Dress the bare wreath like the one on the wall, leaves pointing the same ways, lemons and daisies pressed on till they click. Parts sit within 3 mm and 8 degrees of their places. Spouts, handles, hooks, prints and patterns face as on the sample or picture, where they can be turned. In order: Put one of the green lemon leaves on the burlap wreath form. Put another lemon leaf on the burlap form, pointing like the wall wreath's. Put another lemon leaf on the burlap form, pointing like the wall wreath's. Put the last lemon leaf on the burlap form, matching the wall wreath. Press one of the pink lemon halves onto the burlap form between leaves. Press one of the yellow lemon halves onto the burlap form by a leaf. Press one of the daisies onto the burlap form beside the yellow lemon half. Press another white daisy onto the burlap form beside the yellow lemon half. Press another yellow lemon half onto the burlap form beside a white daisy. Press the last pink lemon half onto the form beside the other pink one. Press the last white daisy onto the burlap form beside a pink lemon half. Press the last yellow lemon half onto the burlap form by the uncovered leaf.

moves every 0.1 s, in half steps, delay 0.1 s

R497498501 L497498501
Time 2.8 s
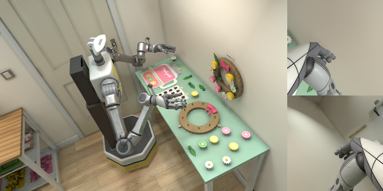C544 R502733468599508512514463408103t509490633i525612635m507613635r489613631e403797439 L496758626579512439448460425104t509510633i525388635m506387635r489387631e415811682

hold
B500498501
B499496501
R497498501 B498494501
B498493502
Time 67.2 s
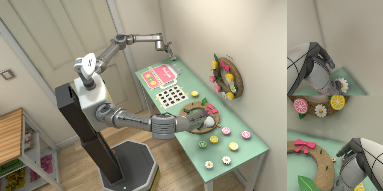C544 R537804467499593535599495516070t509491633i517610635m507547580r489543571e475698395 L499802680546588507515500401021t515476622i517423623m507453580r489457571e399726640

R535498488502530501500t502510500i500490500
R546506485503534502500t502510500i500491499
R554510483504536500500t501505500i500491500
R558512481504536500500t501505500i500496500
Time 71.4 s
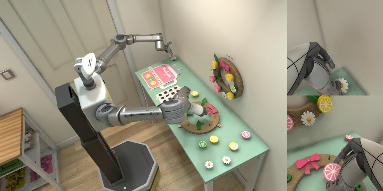C544 R530801493522591536586500449029t513518634i516579636m507548568r489546560e489702421 L499802680546588507515500401021t515476622i517423623m507453580r489457571e399726640

R417504574t501520496e519512578
R425506565500496500500t501519496e514514578
R435508555t501519496
R454510538t501520496
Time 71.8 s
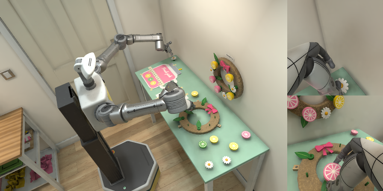C544 R513802509521591537588499452029t513518634i516579636m507548568r489547560e493704437 L499802680546588507515500401021t515476622i517423623m507453580r489457571e399726640

R471512522501498503500t501520496
R488508509t501520497
R497502501t501520497
Rt501520497
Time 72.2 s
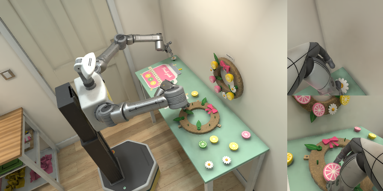C544 R506804515520591537588500453029t513518634i516579636m507548568r489547560e494707445 L499803680546588507515500401021t515476622i517423623m507453580r489457571e399726640

Rt501520496
Rt501520496
Rt501520496
Rt501519496
R499498495t501519496
Rt501520496
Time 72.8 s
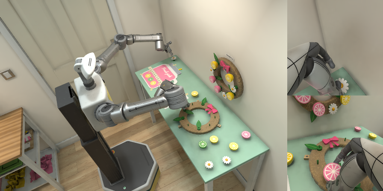C544 R506804515520591537588500453029t513518634i516579636m507548568r489547560e494707445 L499802680546588507515500401021t515476622i517423623m507453580r489457571e399726640

Rt501520496
Rt501520497
Rt501520497
R499500497t501525495i503476493
R499502497501498498500t501525494
R499504497t501525495
R500504496t501526494i503476493
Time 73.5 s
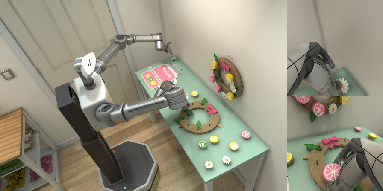C544 R506804515520591537588500453029t513518634i516578635m507548568r489547560e494707444 L499802680546588507515500401021t515476622i517423623m507453580r489457571e399726640

R499506497t502527494i504474493
R499508497t501526494i504475493
R499510497t502529493i504474492
R499510497t502530493i503472492
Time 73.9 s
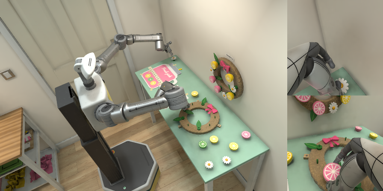C544 R507806515520591537589500454029t513518634i517578636m507548568r489547560e494708444 L499802680546588507515500401021t515476622i517423623m507453580r489457571e399726640

R499510497t502530493
R498510499t502530493
R498510499t502530492i503472491
R499510497t502530493
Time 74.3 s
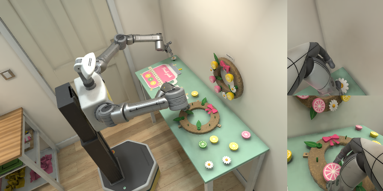C544 R506808515520591538589500454029t513518634i517578636m507548568r489547560e494710445 L499802680546588507515500401021t515476622i517423623m507453580r489457571e399726640

R499514497t502529493
R499518497t502529493
R499520497t502529493
R501500498500500500500t502529493i503471491
